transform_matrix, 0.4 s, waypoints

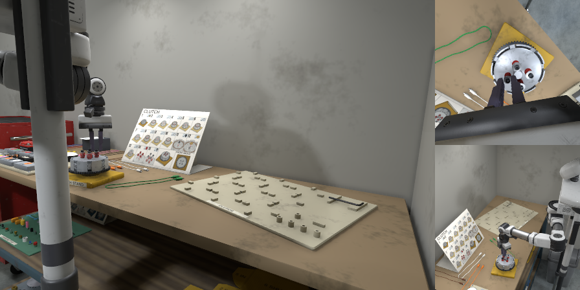R 555 246 124, 1 -1 -100, -75 66 -1, 15. Base. Camera -174 -592 299, 90 42 -14, 43 -90 4
matrix: -0.665 -0.747 0.008 0.555 -0.747 0.665 -0.010 0.246 0.002 -0.013 -1.000 0.124; gripper: 0.015
base: 0.000 0.000 0.000

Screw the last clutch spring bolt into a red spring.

matrix: -0.666 -0.746 0.007 0.555 -0.746 0.666 -0.010 0.245 0.003 -0.012 -1.000 0.125; gripper: 0.000
base: -0.001 0.000 0.000
